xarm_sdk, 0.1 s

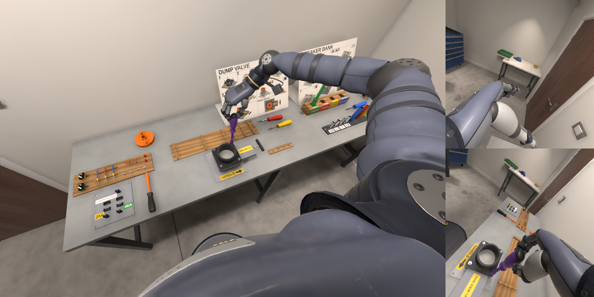R 524 -243 1127, -3 8 -100, 9 99 8, 20, tips 14 30 124, 24 66 126, 5 62 125, -11 43 56, -22 42 51. L 398 403 1463, 74 40 -54, 48 -88 0, 96, tips 15 12 123, 21 -106 124, 4 -106 125, -13 -107 122, -28 -104 102. Base. Head -22 57. Camera 114 -27 1616, 50 -20 -84, -38 -92 0
right.set_servo_cartesian([523.9, -243.1, 1126.6, 175.4, -2.3, 175.1])
right.set_gripper_position(174)
right.move_thumb(14.0, 29.8, 123.7)
right.move_index(23.7, 66.3, 125.8)
right.move_middle(5.3, 62.5, 124.6)
right.move_ring(-10.5, 42.8, 56.4)
right.move_little(-22.2, 41.6, 51.0)
left.set_servo_cartesian([397.7, 403.0, 1463.5, -179.9, -57.3, 28.5])
left.set_gripper_position(850)
left.move_thumb(15.1, 12.0, 123.1)
left.move_index(21.1, -105.7, 124.2)
left.move_middle(4.0, -106.2, 125.3)
left.move_ring(-12.5, -106.9, 121.5)
left.move_little(-28.1, -104.4, 102.2)
base.move(0.0, 0.0, 0.0)
head.move(-22.3, 57.3)

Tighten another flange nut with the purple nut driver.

right.set_servo_cartesian([524.5, -241.9, 1120.1, 175.1, -2.2, 185.8])
right.set_gripper_position(43)
right.move_thumb(17.7, 53.1, 115.5)
right.move_index(22.1, 50.5, 121.2)
right.move_middle(5.4, 53.0, 120.6)
right.move_ring(-10.2, 42.6, 56.7)
right.move_little(-21.8, 41.6, 51.0)
left.set_servo_cartesian([398.1, 403.8, 1463.1, -179.9, -57.3, 28.6])
head.move(-22.2, 57.2)
